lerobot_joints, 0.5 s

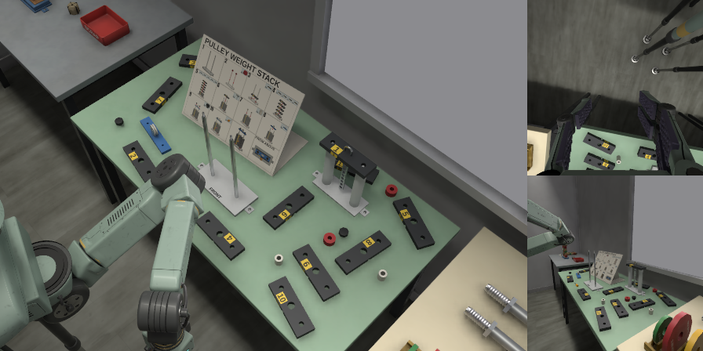R joints -15 107 58 125 54 100 32, 399 -266 297, -7 -4 -100, -47 88 0, 74. Torso joints 614. Base. Camera 430 -631 1418, 26 51 -82, 89 -46 -1
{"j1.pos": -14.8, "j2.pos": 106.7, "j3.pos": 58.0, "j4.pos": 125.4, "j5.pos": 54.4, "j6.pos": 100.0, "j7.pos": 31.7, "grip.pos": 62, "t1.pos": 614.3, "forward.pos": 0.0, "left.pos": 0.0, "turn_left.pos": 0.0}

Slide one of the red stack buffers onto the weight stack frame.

{"j1.pos": -36.4, "j2.pos": 99.5, "j3.pos": 65.6, "j4.pos": 124.9, "j5.pos": 65.2, "j6.pos": 92.1, "j7.pos": 13.8, "grip.pos": 47, "t1.pos": 614.4, "forward.pos": 0.0, "left.pos": 0.0, "turn_left.pos": 0.0}
